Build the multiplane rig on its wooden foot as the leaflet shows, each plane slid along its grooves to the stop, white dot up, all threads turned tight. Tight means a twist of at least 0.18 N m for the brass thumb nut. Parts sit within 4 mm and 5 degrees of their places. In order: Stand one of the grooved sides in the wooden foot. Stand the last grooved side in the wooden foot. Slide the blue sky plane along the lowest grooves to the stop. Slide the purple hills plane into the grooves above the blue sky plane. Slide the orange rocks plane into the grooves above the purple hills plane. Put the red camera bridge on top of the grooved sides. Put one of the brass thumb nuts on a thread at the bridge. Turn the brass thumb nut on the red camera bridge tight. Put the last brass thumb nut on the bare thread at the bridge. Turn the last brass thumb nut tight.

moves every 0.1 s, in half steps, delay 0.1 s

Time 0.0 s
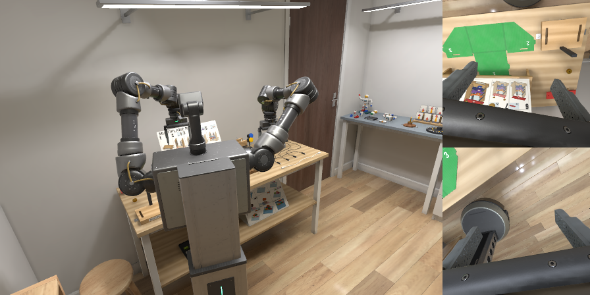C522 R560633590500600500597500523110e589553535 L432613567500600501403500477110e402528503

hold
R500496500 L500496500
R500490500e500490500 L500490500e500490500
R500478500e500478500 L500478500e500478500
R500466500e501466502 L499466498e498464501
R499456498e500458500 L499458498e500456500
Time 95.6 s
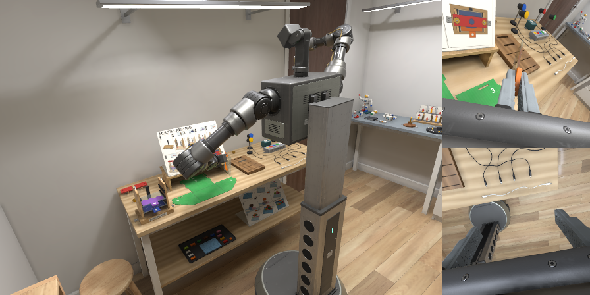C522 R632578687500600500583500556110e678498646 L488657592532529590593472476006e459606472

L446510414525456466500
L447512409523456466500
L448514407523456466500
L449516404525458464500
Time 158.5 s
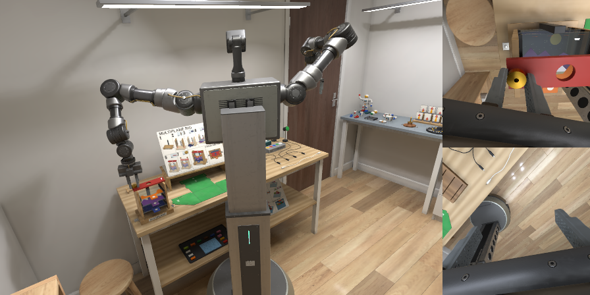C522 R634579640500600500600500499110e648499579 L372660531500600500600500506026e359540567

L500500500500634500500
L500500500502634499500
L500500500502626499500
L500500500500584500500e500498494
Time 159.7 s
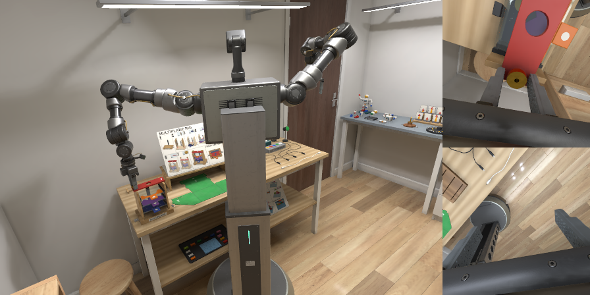C522 R634579640500600500600500499110e648499579 L371660531500600500577500436034e359541567

L500498500498366501500
L500498500500366500500
L500500500500368500500
L500500500500366500500
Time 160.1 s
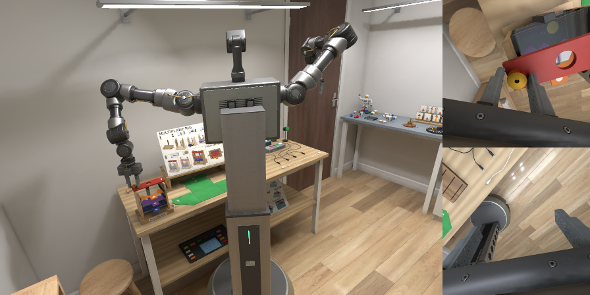C522 R634579640500600500600500499110e648499579 L372660532500600500600500509034e359540567

L500500500500366500500
L502500499500366500500
L502500499499368498500
L499500498499368498500e500494492
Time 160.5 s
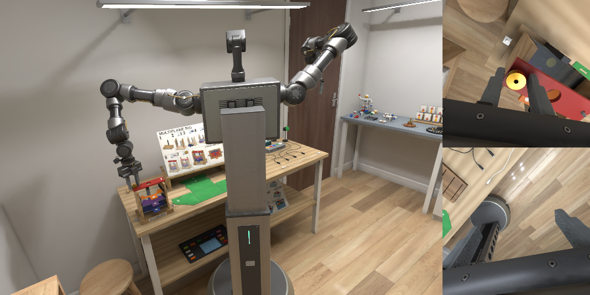C522 R634579639500600500600500499110e648499579 L372660532500600500555500584034e359540566

L499498498500366500500
L500500500500366500500
L500500500498366501500
L500500500498368499500
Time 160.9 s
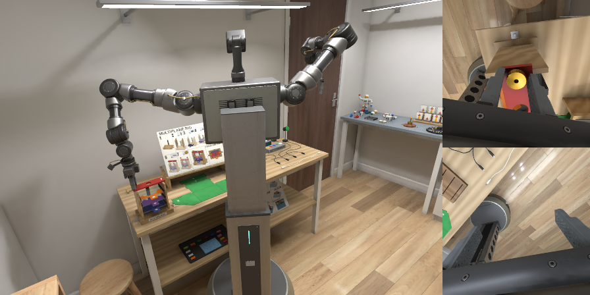C522 R634579639500600500600500499110e648499579 L372660531500600500458500591034e359539565

L501498502500366500500
L500498500500368500500
L500500500500368500500
L500500500500366500500
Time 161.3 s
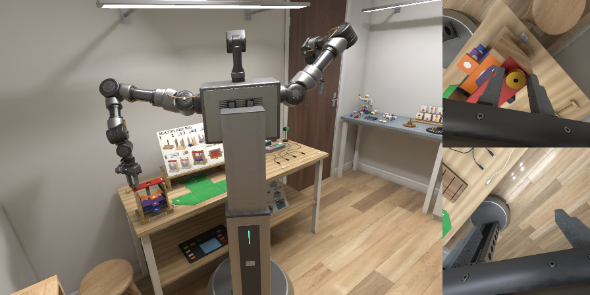C522 R634579640500600500600500499110e648499579 L372659532500600500406500535034e359539565

L500500500500366500500e500494492
L500500500499366498500
L500500500499366498500
L500500500500384500487
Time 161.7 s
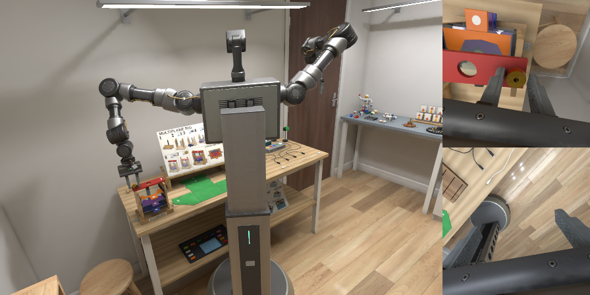C522 R634579640500600500600500499110e649499579 L372660532500600500421500439034e359538563

L500500500500466500500
L500500500500558500500
L500500500500618500500
L500500500500634500500
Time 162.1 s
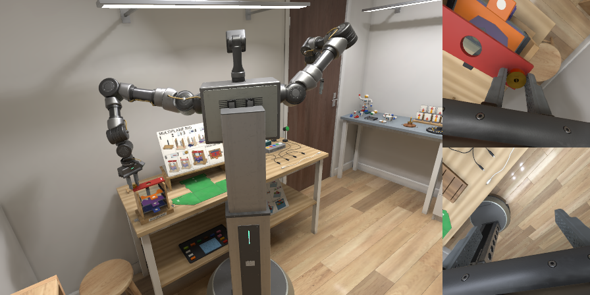C522 R634579640500600500600500499110e649499579 L372660532500600500426500433027e359538564

L500500500500634500500
L500500500500632500493
L500500500500632500504e501500496
L500500500502634499500
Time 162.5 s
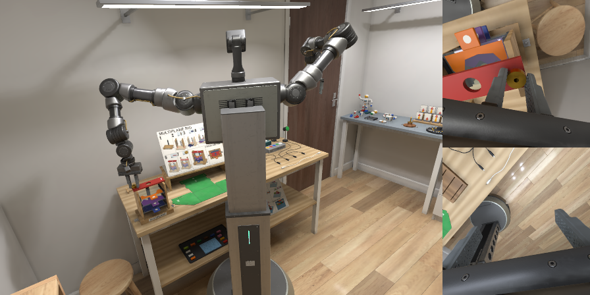C522 R634579639500600500600500499110e649499579 L372660532500600500400500506027e359539565

L500500500502634499500
L500500500501634502500
L500500500501634502500
L500500500501634502500
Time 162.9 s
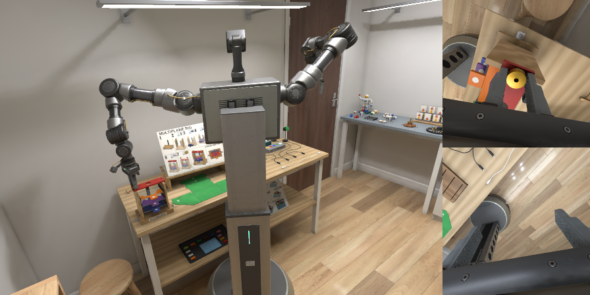C522 R634579639500600500600500499110e649499579 L372660531500600500452500588027e359539565

L498500501500632500500
L500500500500634500500
L500500500502634499500
L500500500502634499500
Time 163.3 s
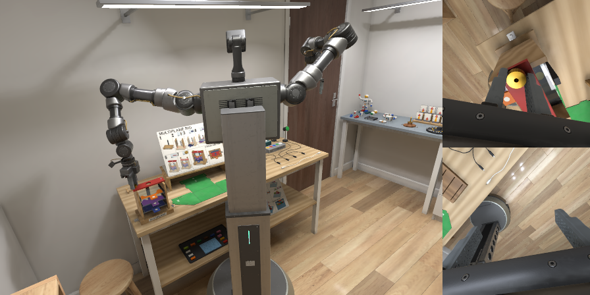C522 R634579639500600500600500499110e649499579 L372660531500600499539500592027e359540566

L500500500500632500500
L500500500500634500500e500496500
L500500500500634500500
L500500500502634499500
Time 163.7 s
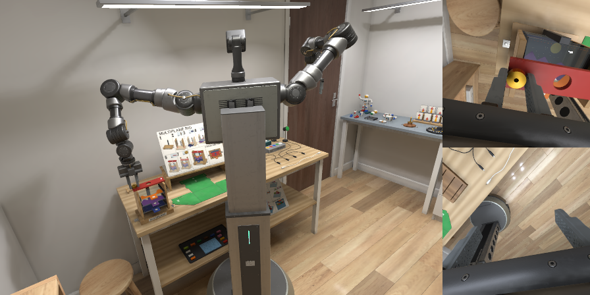C522 R634579640500600500600500499110e649498579 L372660531500600499596500528027e359540566

L500500500502634499500
L500500500500634500500
L501500502500634500500
L500500500500500500500
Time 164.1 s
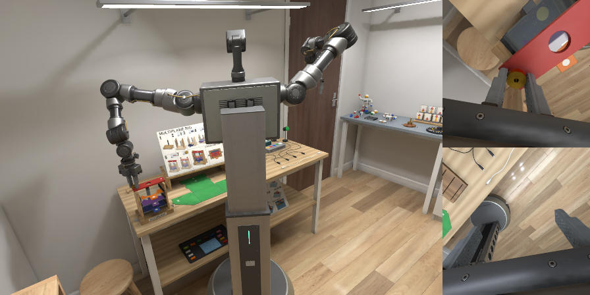C522 R634579639500600500600500499110e649499579 L372660531500600500588500452027e359541567

hold
hold
hold
hold
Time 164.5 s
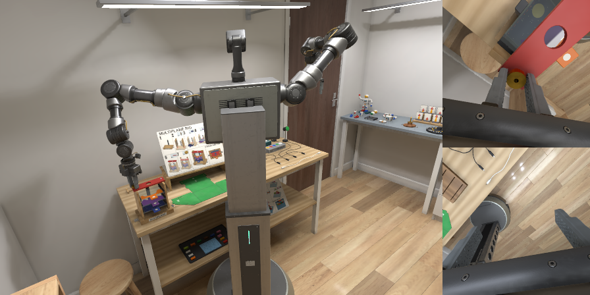C522 R634579639500600500600500499110e649499579 L372660531500600500588500452026e359541567

L500500500500500500490
hold
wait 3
L500500500500508500500
L500500500500522500500
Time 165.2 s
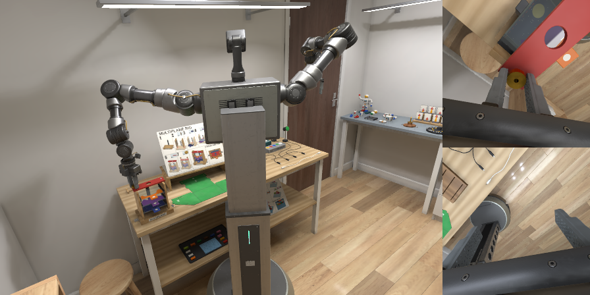C522 R634579640500600500600500499110e649499579 L372660531500600500587500451026e359541567

L500500500500532500500
L500500500500536500500
L500500500500534500500
L500500500500536500500
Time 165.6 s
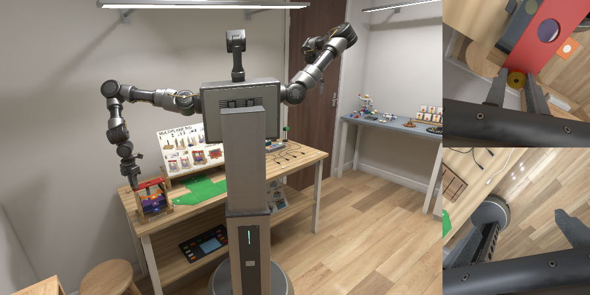C522 R634579640500600500600500499110e649499579 L372660531500600500574500433026e359541567

L500500500500530500500
L500500500500488500500
hold
hold
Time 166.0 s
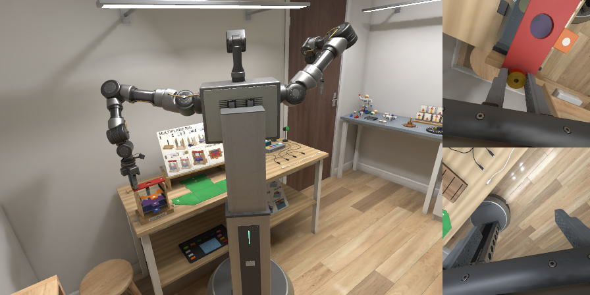C522 R634579639500600500600500499110e649499579 L372660531500600500573500432026e359541567

hold
hold
L500500500500510500500
L500500500500520500500
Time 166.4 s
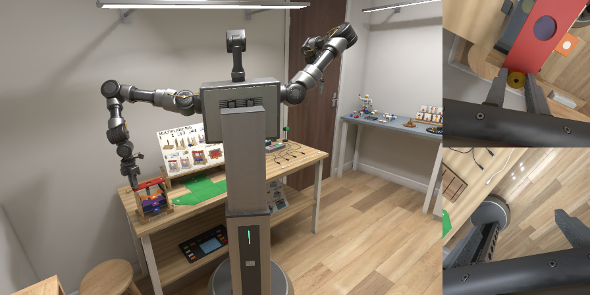C522 R634579639500600500600500499110e649499579 L372660531500600500572500431026e359541567

L500500500500528500500
L500500500500528500500
L500500500500520500500
hold
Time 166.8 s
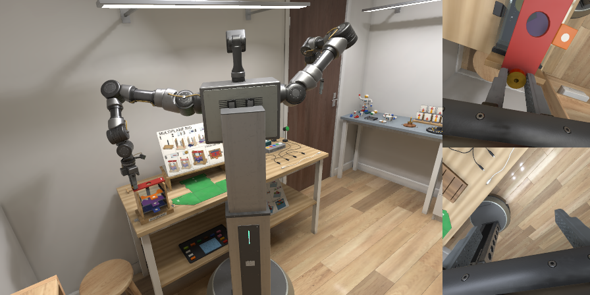C522 R634579640500600500600500499110e649499579 L372660531500600500561500421026e359541568

hold
hold
L500500500500502500524
hold
hold
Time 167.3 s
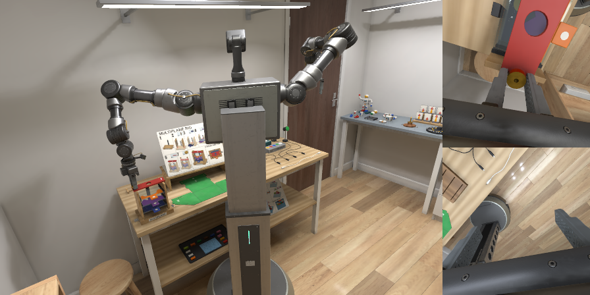C522 R634579640500600500600500499110e649499579 L372660531500600500560500420034e359541568

L500500500500502500500
hold
hold
L500490500
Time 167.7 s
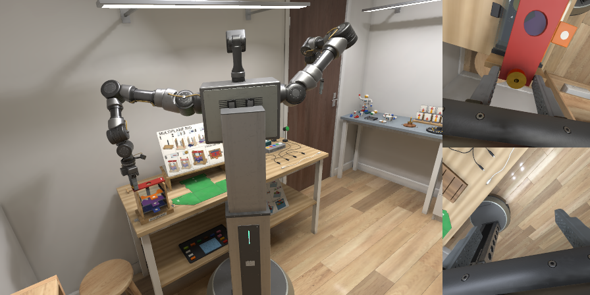C522 R634579639500600500600500499110e649499579 L372660532500600500559500419050e359541568

L500472500
L500450500
L500430500
L500412500
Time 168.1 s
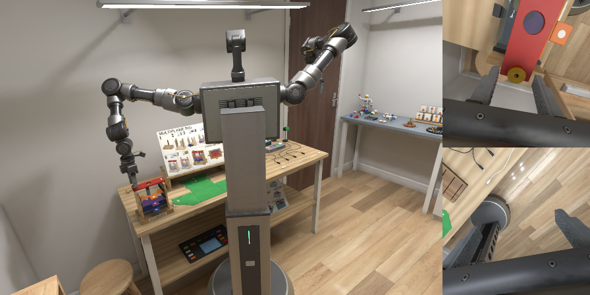C522 R633579639500600500600500499110e649499579 L372653531500600500559500419050e361536572

L500392500
L500380500e539424543
L500376500e545420539
L500378500
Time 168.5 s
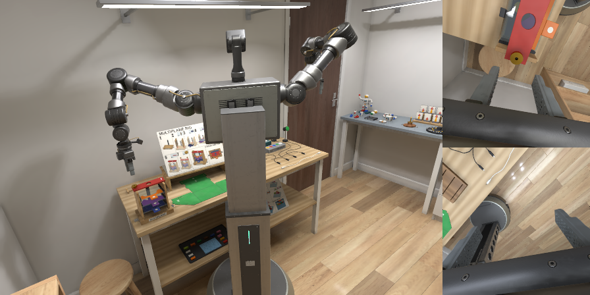C522 R633579640500600500600500499110e649499579 L372635531499600499559500419050e366526578

L502382499
L500398500
L500424500
L500454500
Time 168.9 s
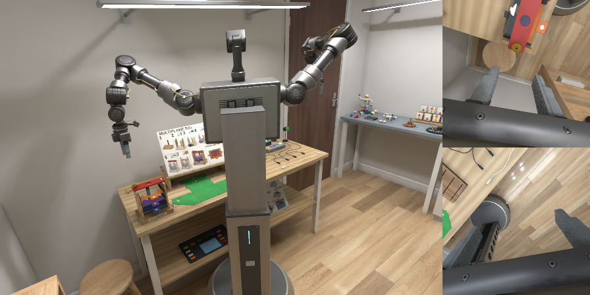C522 R634579640500600500600500499110e649498579 L372611532499600499559500419050e377510586

L499480498
hold
hold
hold
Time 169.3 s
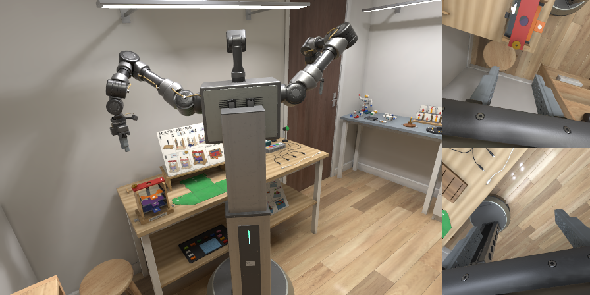C522 R634579639500600500600500499110e649498579 L372607531499600500559500419050e378508586

hold
B500500495
B500500487
B500500477
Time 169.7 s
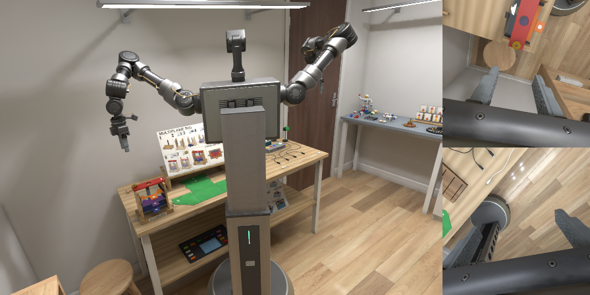C522 R634579639500600500600500498110e649498577 L372607533500600500559500419050e379509588

L501498502 B500500468
R504500499 B500500459
B500500451
R503500497 B500500444
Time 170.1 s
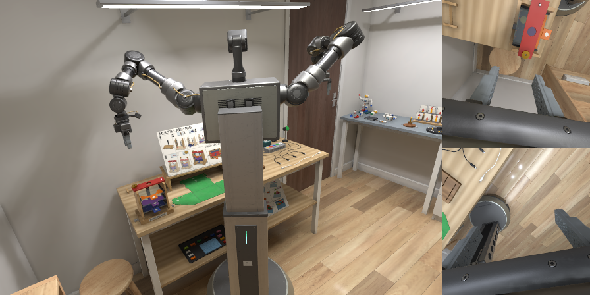C522 R645578626500600500599500488110e653498561 L372607548500600500550500413050e386508604

L502500499 B500500437
B500500431
L500500500 B500500427
L501500502500502500500 B500500423
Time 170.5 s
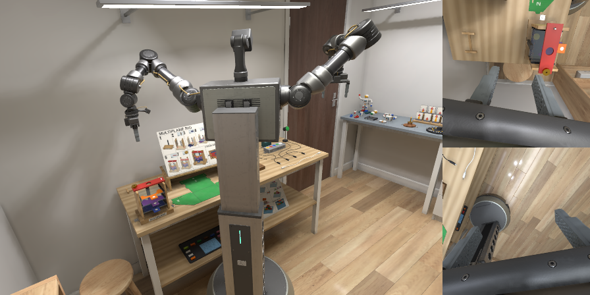C522 R660579599500600500595500469110e656499533 L378607575500600500532500405050e403508629

R501500498 B500500420
B500500417
B500500417
B500500417
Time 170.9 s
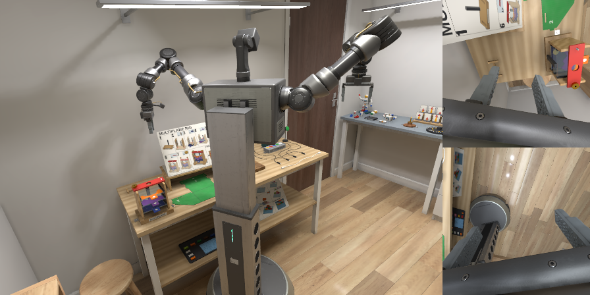C522 R671579563500600500585500448110e652499499 L391607607499600500508500400050e429508653

B500500418
R500500500 B500500422
B500500425
B500500430
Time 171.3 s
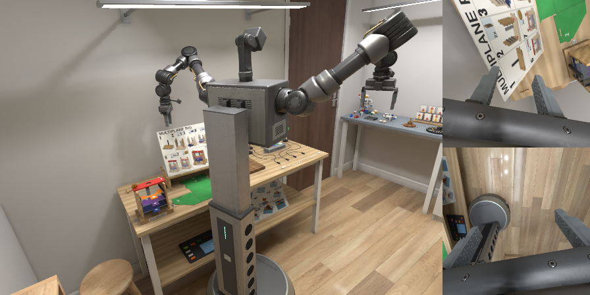C522 R674579525500600500570500429110e640499468 L413607635499600500484500401050e460508670

L499500498 B500500436
B500500442
L498500499 B500500450
R499500502 B500500457
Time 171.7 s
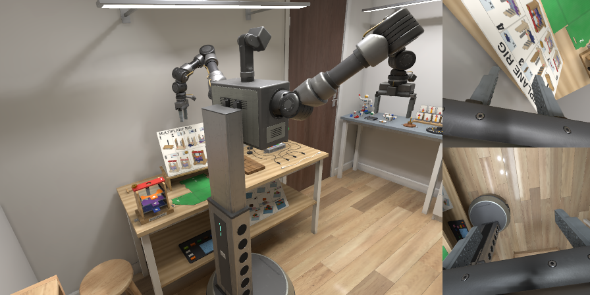C522 R669579495500600500556500417110e626499447 L433607652499600500466500406050e485508678

B500500465
L498500501 B500500474
R501498502 B500500484
R501498504 L498500499500498500500 B500500493
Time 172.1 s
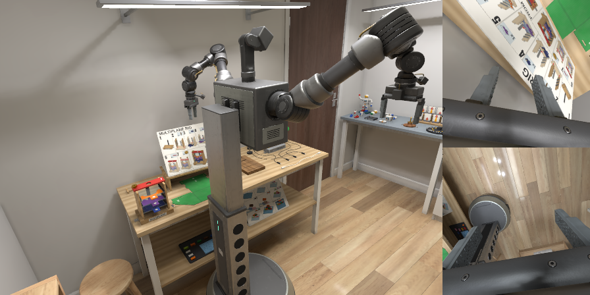C522 R665579481500600500547500412110e619499439 L444607659499600500457500410050e496508680

B505500499
R499500502 B516500501
B529500501
B540500501
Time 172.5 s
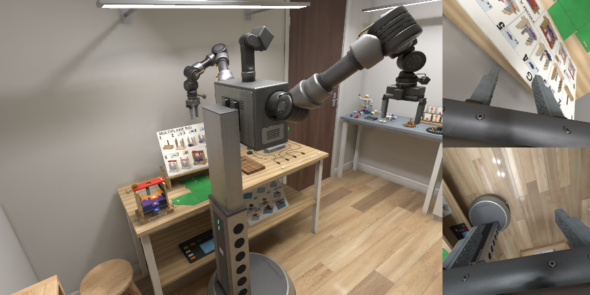C522 R667578482501600500547500412110e624498442 L447607661500600500457500410050e502508683

B549500501
B556500500
B561500500
B565500500
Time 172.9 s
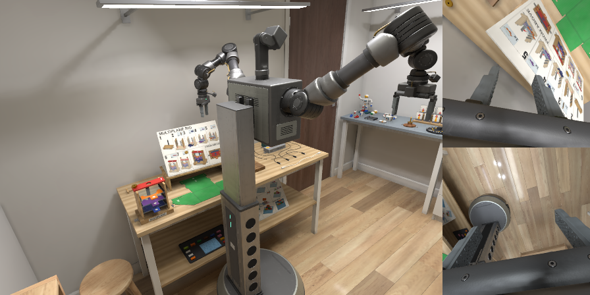C522 R688579493500600500547500412110e645498453 L468607672499600500457500410050e522508694

B566500501
B565500501
B560500500
B554500500
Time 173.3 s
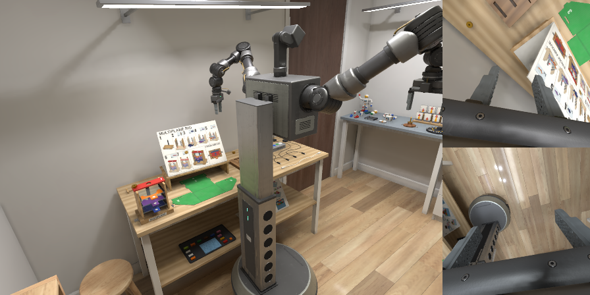C522 R712579506500600500547500412110e669498466 L492607684499600500458500409050e546508707

B545500500
B534500500
B523500500
B511500501
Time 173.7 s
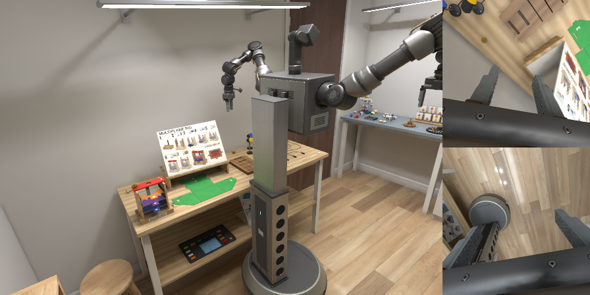C522 R729579515499600500547500412110e683498473 L509607693499600500458499409050e560508714

B502500504
B499500513
B500500524
R501500502 L498500501 B500500535
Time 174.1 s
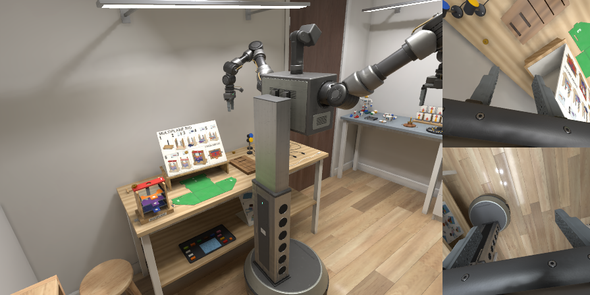C522 R730579518500600500549500413110e687498477 L506606691499600500460500408050e555508713

R504500507 L501502504 B500500544
B500500554
R499498504 B500500562
L496500499 B500500567
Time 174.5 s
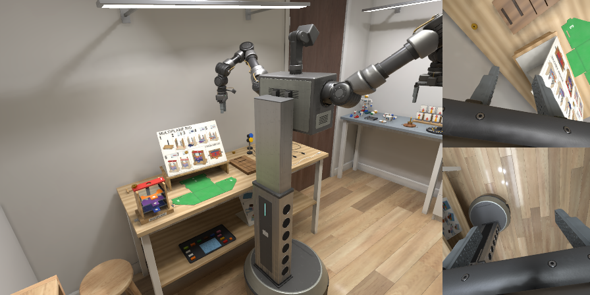C522 R736579541500600500561500421110e699498495 L490607680499600500473500404050e533509708

L495500497 B500500573
B500500577
B500500580
R501502502 B500500579
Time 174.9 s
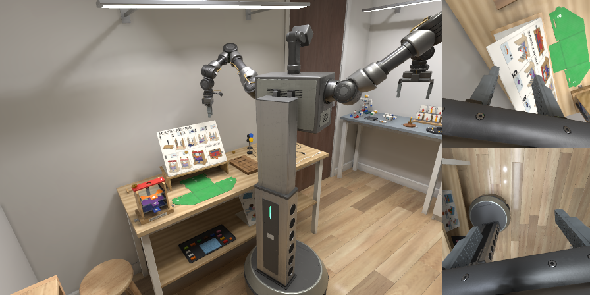C522 R738578576500600500577500436110e713498524 L466607657499600500495500400050e502509694

B500500580
B500500579
B500500576
B500500570
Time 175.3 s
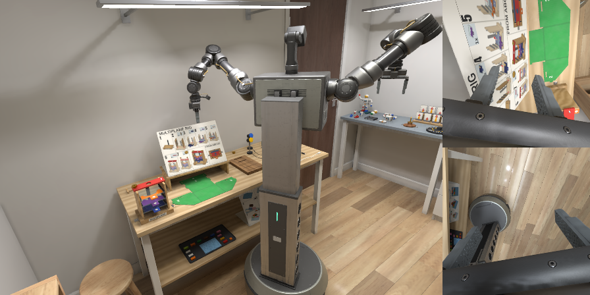C522 R732579613500600500590500456110e720498556 L449607628499600500518500402050e475509672

B500500564
B500500555
R503500497 B500500547
B500500538
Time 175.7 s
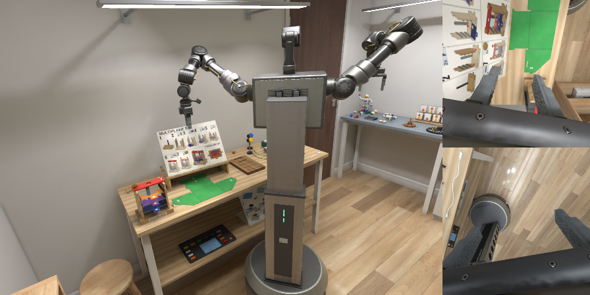C522 R721579640500600500596500473110e720498580 L440607603500600500536500407050e459509653

B500500528
R501500498 L501498502 B500500516
R503500497 L501498504 B500500506
hold
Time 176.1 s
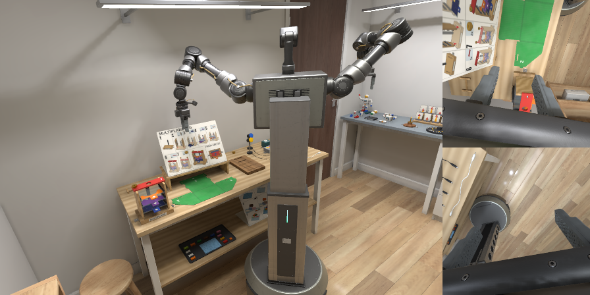C522 R716578649500600500598500480110e719498587 L438607593500600500543500410050e455508646

hold
L502500499
hold
hold
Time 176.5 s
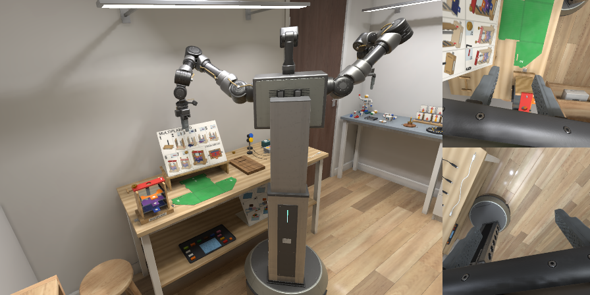C522 R716579649500600500598500480110e719498587 L438606594499600500543500410050e455508646

L498486513
L499470532500498500500
L501456562500492500500
L505450588500484500500
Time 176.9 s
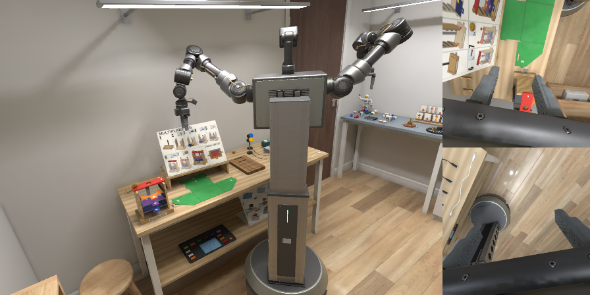C522 R716578649500600500598500480110e719498587 L438604596500600500543500410050e458507649

L510450612500470500500
L514456621500458500500
L521468621500450500500
L523478616500446500500
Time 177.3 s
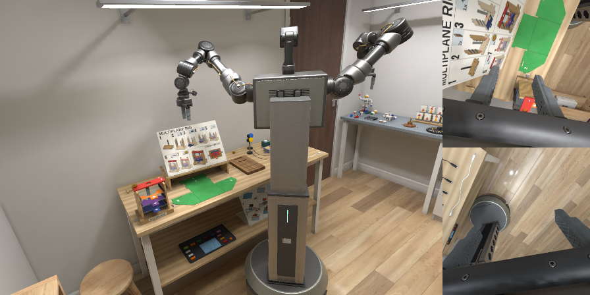C522 R716579649500600500598500480110e719498587 L440594619499600499562500421050e481502665

L530490612500444500500
L536498610500444500500
L541506607502444499500
L545514606502442501500
